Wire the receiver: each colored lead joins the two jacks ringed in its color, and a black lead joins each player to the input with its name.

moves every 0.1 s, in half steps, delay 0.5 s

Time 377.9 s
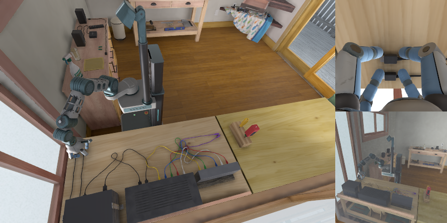C555 R369765342500600500446500416049t500466658i534500658m500534658r466500658e387667403

Rt500505500i496500500m500496500r504500500
hold
Rt500501500i499500500m500499500r501500500
Rt500502498i495500497m500494497r505500497
Rt500503498i494500497m500493497r506500497
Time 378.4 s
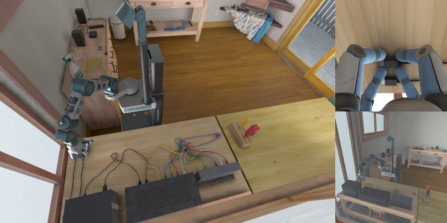C555 R369767342500600500446500416033t500474657i525500657m500526657r473500657e387668403

hold
R502494504500504500500i495500498m500495498r504500499
R508480509500508500500
R522472517500516500500
R539476528500528500500t500502499i496500499m500496499
R552486534500534500500i497500499r503500499
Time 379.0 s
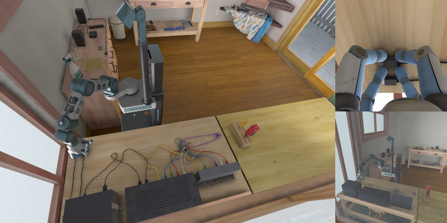C555 R369767342500600500446500416029t500475657i523500657m500524657r475500657e387668403

R554492538500536500500
R552496537500536500500i496500498m500495498r504500498
R552498537501538498500t500503499i495500498r505500498
R553498536501538498500
R555498534500536500500
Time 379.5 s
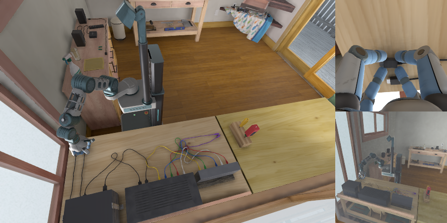C555 R375763346500600500434500425029t500475657i523500657m500524657r475500657e391661408

R559500532500536500500m500495498
R560500530501536498500
R561502526501536498500
R565504524501538498500
R568506519500538500500
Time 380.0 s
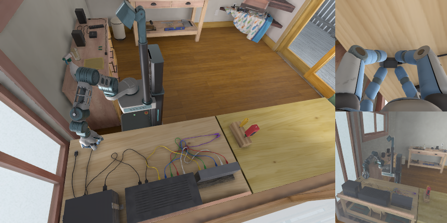C555 R387762355500600500415500448029t500475657i523500657m500524657r475500657e397655414

R572506517500536500500
R575506514500536500500
R577508511501536498500
R578508509501538498500e535502494
R578510509500538500500e536502492
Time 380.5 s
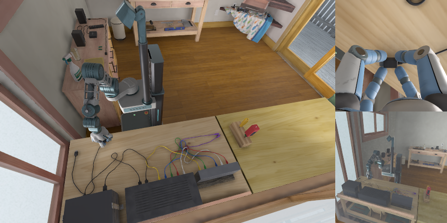C555 R405763363500600500402500482029t500475657i523500657m500524657r475500657e406651418

R578510509500536500500
R580510508500536500500
R572508507500534500500
R558506506500528500500
R536504505501518498500
